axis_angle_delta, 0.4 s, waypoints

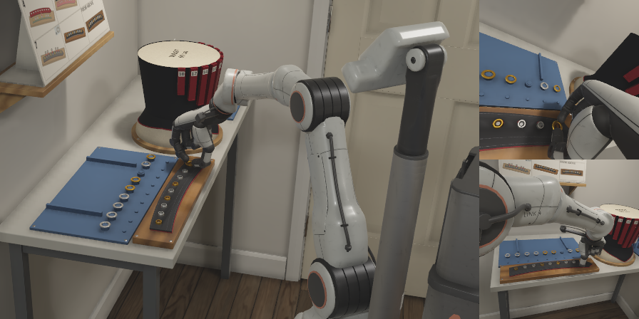R 636 -390 19, 0 0 -100, 96 -27 0, 6, tips 24 47 155, 25 84 157, 9 64 90, -15 60 80, -31 59 73. Base. Camera -259 1199 955, 38 -81 -45, -89 -45 6

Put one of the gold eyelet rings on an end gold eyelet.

position: 0.0 -0.1 -0.3; rotation: -0.32 -0.93 -0.19 0.1; gripper: 0.0; thumb: 0.0 0.7 -0.3; index: 0.0 -0.6 -0.3; middle: 0.0 -0.1 0.1; ring: 0.0 0.0 0.0; little: 0.1 0.0 0.0
base: 0.0 0.1 0.0
